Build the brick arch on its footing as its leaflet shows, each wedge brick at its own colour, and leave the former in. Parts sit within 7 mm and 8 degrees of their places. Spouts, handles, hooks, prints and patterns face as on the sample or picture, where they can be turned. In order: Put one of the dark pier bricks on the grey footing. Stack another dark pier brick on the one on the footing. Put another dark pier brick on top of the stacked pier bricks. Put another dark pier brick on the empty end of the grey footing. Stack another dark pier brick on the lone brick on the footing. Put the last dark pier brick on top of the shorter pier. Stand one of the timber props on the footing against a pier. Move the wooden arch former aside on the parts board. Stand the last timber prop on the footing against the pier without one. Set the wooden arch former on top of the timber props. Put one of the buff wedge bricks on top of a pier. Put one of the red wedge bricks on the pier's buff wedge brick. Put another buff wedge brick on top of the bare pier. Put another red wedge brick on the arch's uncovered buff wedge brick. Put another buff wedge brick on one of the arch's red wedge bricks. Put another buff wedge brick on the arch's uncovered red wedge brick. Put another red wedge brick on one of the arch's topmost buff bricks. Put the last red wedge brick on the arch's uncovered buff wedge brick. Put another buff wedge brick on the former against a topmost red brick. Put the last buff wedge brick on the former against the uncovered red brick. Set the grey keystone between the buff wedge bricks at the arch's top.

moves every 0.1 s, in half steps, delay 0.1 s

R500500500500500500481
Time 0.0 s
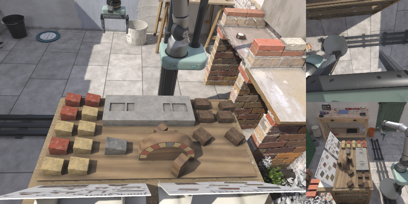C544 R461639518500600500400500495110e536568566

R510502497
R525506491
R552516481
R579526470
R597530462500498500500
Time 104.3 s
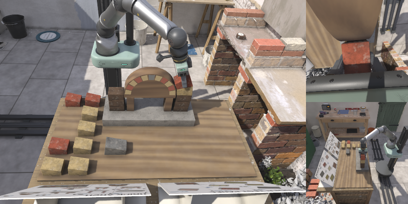C544 R548660445527596502495500600056e473596513

hold
R500500500500500500516
hold
hold
hold
R498492500
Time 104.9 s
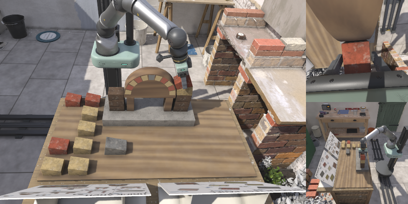C544 R548660445527596502495500600072e473596513

R496474500
R482446498498498500500
R463422496496496500500
R437416490492490503500
R412428483488482505500
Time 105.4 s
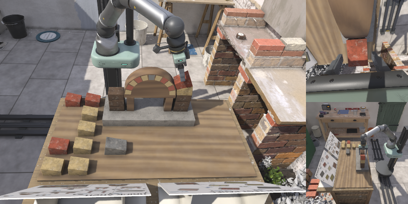C544 R540644444527596499491503600072e469591516

R395448470483474508500
R389464457477466510500
R390478447475462513519
R390486441475462515500
R391490437476462517500
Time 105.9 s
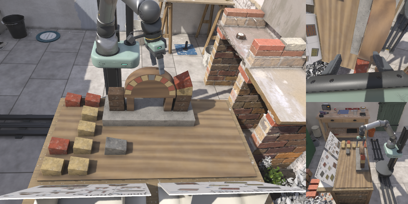C544 R510635432519597486459521589091e455584519

R395494432476462519500
R396500428478462518500
R396506428478462520500e460508480
R398516428478462520500
R402528427478464522500
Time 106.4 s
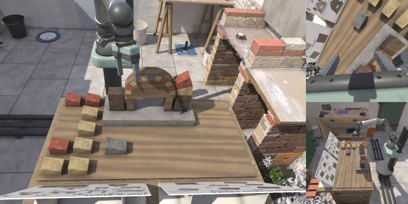C544 R480636412510595470426527562091e445585515

R408542429480464524500
R415554430480464524500
R423568431480464526500
R433580436483464528500
R444590439483466528500
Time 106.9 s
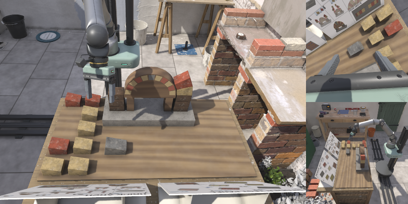C544 R457652393500590455405514528091e437592507

R448596443483466530500
R456598446483468530500
R460602444485470528500
R462602445488476523500
R466598445492484517500
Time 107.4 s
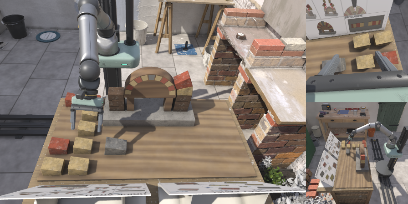C544 R444680377493582443400490499091e435604496

R477582452495490511500
R486558465
R494530480
R497512492
hold
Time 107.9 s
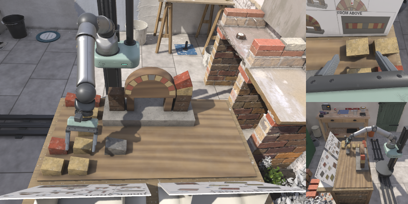C544 R441693369492580440401485494091e434616488

hold
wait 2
R498526484
R495552468
R494562460
R496550462500502500500
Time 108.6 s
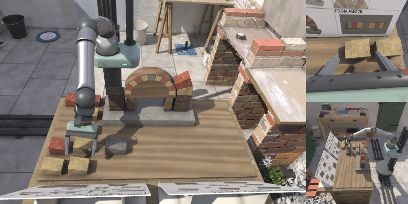C544 R440701364492580441401485494091e435627484

R497540470
R498530478
R499514488
R499506494500500500460
R500502498500500500460
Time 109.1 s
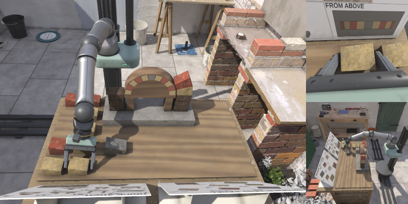C544 R439709358491580441401485495091e436640480

R500502498500500500460
R500502498500500500490
R500502498500500500490
R500502500500500500490
hold
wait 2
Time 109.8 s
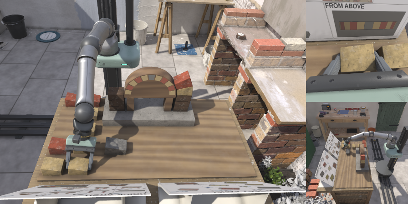C544 R439709358491580441401486495075e436640480

R500484500
R500458500
R495416507
R490390519
R477394547500504498500e470388541
R463414572504512496500
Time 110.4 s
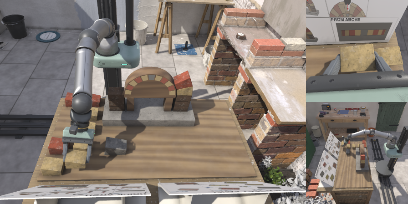C544 R437691361491580441401486496075e432623486

R456444583511534493500
R456474583519556488500
R460494580519568488500
R456498579515574492500
R459504576514574499500
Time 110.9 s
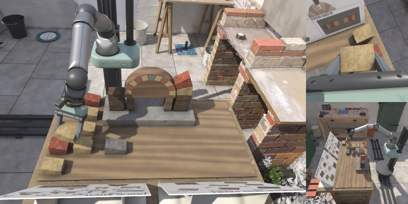C544 R425681383476588459408492538075e435606495

R459512576510574503500
R459522574505574508500
R463532572503574512500
R468544561500574516500
R473556551496570520500
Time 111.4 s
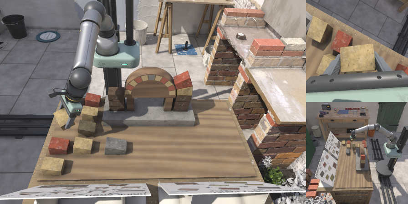C544 R415687404453588490455485588075e445607494

R480568540496558520500
R485570530496542517500
R492552517497522510500e506534483
R499530506
R500514502
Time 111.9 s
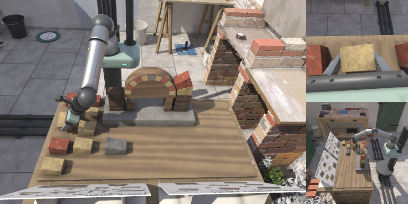C544 R410703412441580509495485599075e449618489

hold
hold
hold
R500510498
R500522498
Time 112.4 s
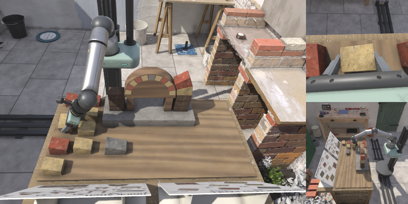C544 R410706412441580509495486599075e449619488

R500522498
R502510500
R502504500
hold
hold
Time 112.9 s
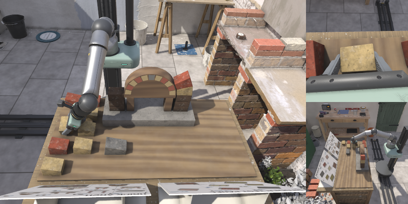C544 R410709412441580509495486599075e450621487

R500500502500500500516
hold
hold
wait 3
R500498500
R506484497
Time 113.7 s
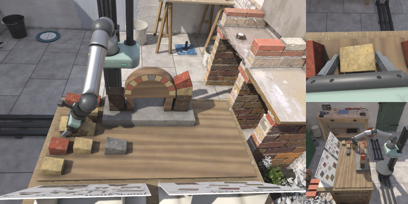C544 R410709412441580509495485599091e450621487

R514466497500498498500
R520446498507486491500
R522436500516470482500
R512442503525454473500
R501456506529444469500
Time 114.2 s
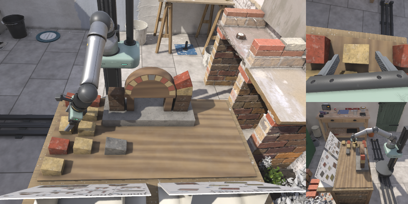C544 R415695412450586507471476593091e445611492

R495462507527438467500
R495464507525434467481
R491464507521434468500
R489468509517432468500
R489488511513430469500
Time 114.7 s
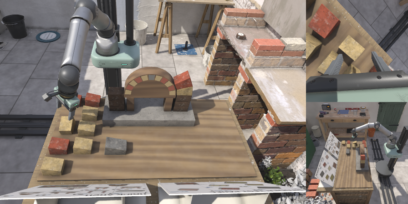C544 R413685414476597503417478550072e429602498

R491514509509430469500
R494536505505432469500
R500546502501438474500
R502546502500462484500
R500540500499486494500
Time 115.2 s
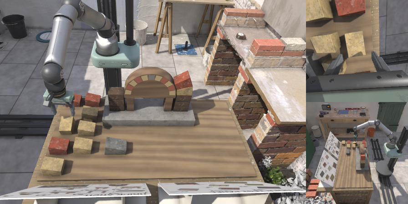C544 R412694415499600500400499496072e414604500

R500524500500496498500
hold
hold
hold
R502522500500502500500
R502544498500504502500e495518488
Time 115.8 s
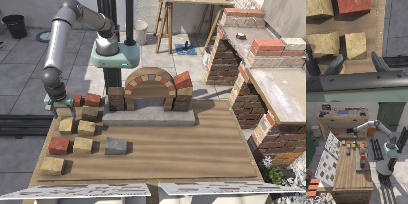C544 R412697415500600500400500495072e414605499

R502552498
R500546500
R500536500
R500524500
R500514500
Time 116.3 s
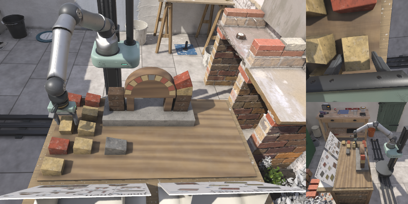C544 R412709415500600500400500496072e413610495

R500508500500500500460
R500504500500500500460
R500502500500500500460
R500500500500500500490
R500500500500500500490
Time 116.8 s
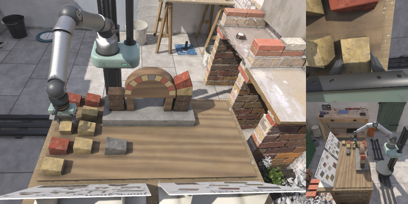C544 R412711415500600500400500496056e413611495

R500500500500500500490
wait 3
R500484500
R500460500500498500500
R500424500498488500500
R502396502498474500500
R515386507500454500500
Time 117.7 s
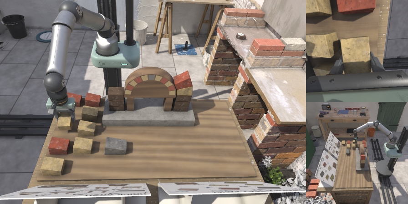C544 R412696415500600500401500486056e413604500

R529394513500436500500
R551410525500428500500
R568422535500428500500
R580434540500428500500
R585444544500428500500
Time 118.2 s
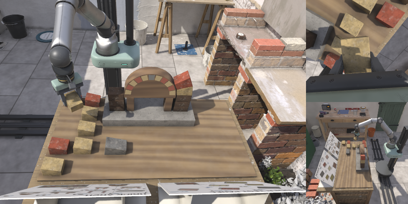C544 R427672423500600499431499428056e416592510

R589452547502428500500e513468533
R591456547502428500500
R593462547500428500500
R593468547500434500500
R585484542500454500500
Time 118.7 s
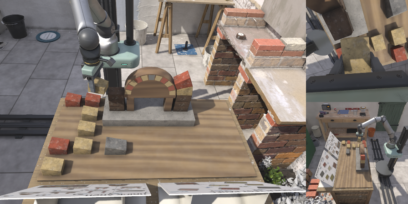C544 R453661436499600500493500400056e422583519

R572502533500474500500
R546512521500488500500
R521514508
R504510502
hold
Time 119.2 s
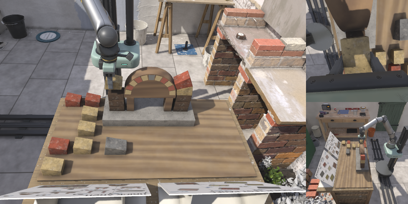C544 R464664441499600499505499400056e425582519

hold
hold
R504512500502500498500
R508526499502500496500
R508526499
R506518501
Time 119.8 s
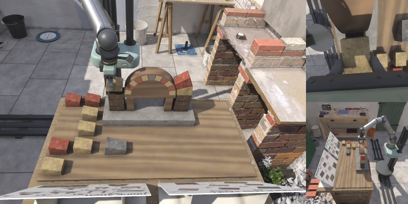C544 R465668441501600500505500400056e425584517

R506512501
R504506500
hold
hold
R500500502500500500516
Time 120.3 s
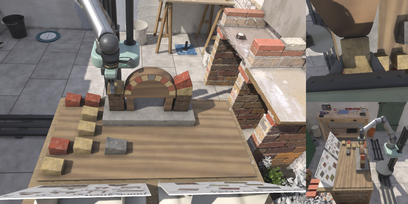C544 R466671441501600500505500400056e425584517

hold
hold
hold
R500492500
R500474500
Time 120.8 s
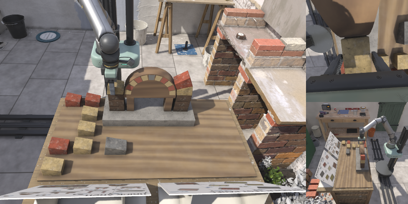C544 R466670441501600500505500400072e425584517

R500446500
R498414498
R475420494498500502500
R437462488496500504500e478494516
R411506471496500504500
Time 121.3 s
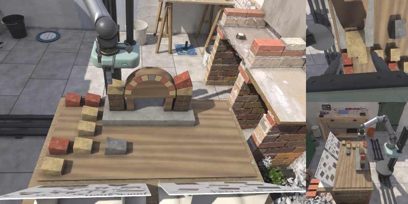C544 R459654440499600498505498400072e424581522

R408534447494500503500
R415544430494500503504
R418546422494500505500
R421544417494500505500
R425542415492498505500
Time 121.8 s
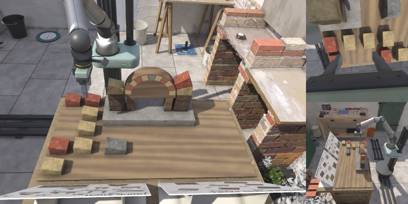C544 R435665421496600494505494400076e416591511

R429540409492498505500
R434538404492500505500
R440542401492500505500
R448550403492500505500
R459568416494500505500
